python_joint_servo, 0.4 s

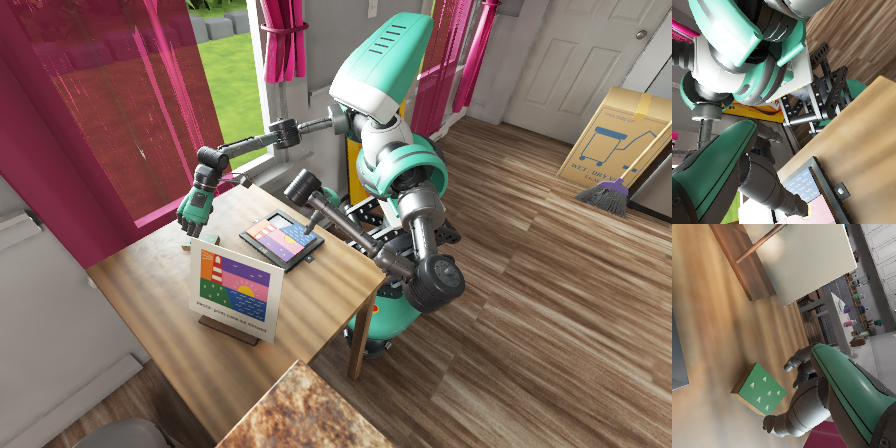R joints 95 3 -64 62 62 -66 -24, 679 108 860, 31 -12 -94, 33 94 -2, 47, tips 15 4 125, 15 89 126, 7 44 74, -10 40 66, -21 39 59. L joints 73 79 -35 128 137 -98 -93, 338 207 933, 18 -22 -96, 81 58 2, 62, tips 15 6 125, 15 -99 126, 6 -43 74, -10 -40 66, -21 -39 60. Torso joints 123. Base. Camera 463 811 1532, -19 -69 -70, -97 24 3
right.servo_j([1.650, 0.047, -1.112, 1.076, 1.077, -1.145, -0.425])
right.gripper.move(0.047)
right.move_thumb(0.015, 0.004, 0.125)
right.move_index(0.015, 0.089, 0.126)
right.move_middle(0.007, 0.044, 0.074)
right.move_ring(-0.010, 0.040, 0.066)
right.move_little(-0.021, 0.039, 0.059)
left.servo_j([1.282, 1.373, -0.608, 2.229, 2.386, -1.705, -1.615])
left.gripper.move(0.062)
left.move_thumb(0.015, 0.006, 0.125)
left.move_index(0.015, -0.099, 0.126)
left.move_middle(0.006, -0.043, 0.074)
left.move_ring(-0.010, -0.040, 0.066)
left.move_little(-0.021, -0.039, 0.060)
torso.move(0.123)
base.move(0.000, 0.000, 0.000)

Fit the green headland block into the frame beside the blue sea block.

right.servo_j([1.624, 0.055, -1.120, 1.084, 1.064, -1.124, -0.426])
right.move_index(0.015, 0.090, 0.126)
right.move_middle(0.007, 0.043, 0.073)
right.move_little(-0.021, 0.039, 0.058)
left.servo_j([1.282, 1.372, -0.610, 2.226, 2.385, -1.707, -1.615])
left.move_thumb(0.015, 0.005, 0.125)
left.move_ring(-0.010, -0.040, 0.065)
left.move_little(-0.022, -0.039, 0.059)
